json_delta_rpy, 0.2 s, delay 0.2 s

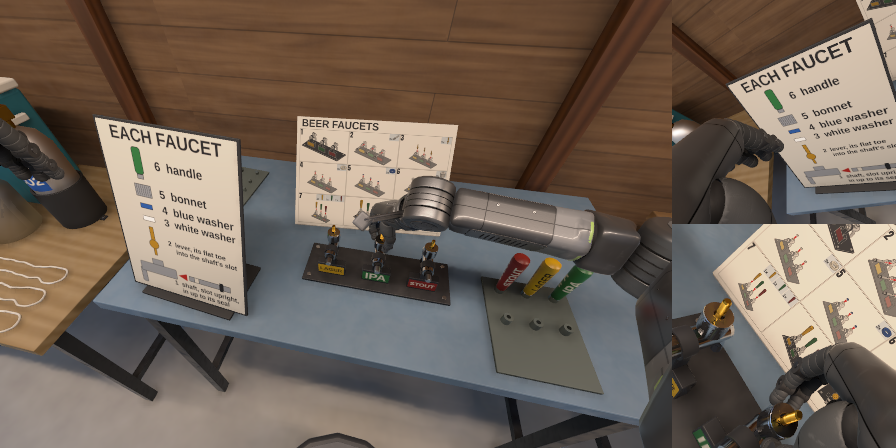R 479 -185 125, -1 -1 -100, 99 11 -1, 26, tips 15 27 124, 24 69 125, 6 69 125, -10 43 56, -23 42 52. L 342 270 423, 0 0 -100, -100 0 0, 96, tips 15 12 123, 21 -106 124, 4 -106 125, -13 -107 122, -28 -104 102. Base. Head -9 45. Camera 72 -13 619, 69 -11 -71, -16 -99 0

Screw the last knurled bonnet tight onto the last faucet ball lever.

{"right": {"position": {"x": 0.6, "y": -0.7, "z": 0.1}, "rotation": {"roll": 0.0, "pitch": 0.1, "yaw": 16.4}, "grip": 0.28}}
